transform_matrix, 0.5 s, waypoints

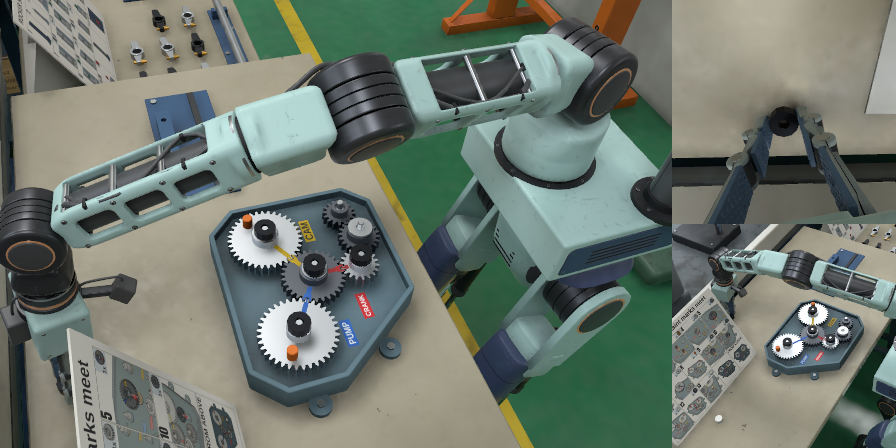R 743 63 23, 11 2 -99, -25 97 0, 31. Base. Camera 605 551 828, -27 -60 -75, -94 34 7
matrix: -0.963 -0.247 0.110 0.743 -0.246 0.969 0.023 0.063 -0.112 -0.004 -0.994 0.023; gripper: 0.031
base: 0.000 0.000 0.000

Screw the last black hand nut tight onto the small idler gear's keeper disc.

matrix: -0.954 -0.280 0.109 0.738 -0.279 0.960 0.027 0.062 -0.112 -0.005 -0.994 0.107; gripper: 0.018
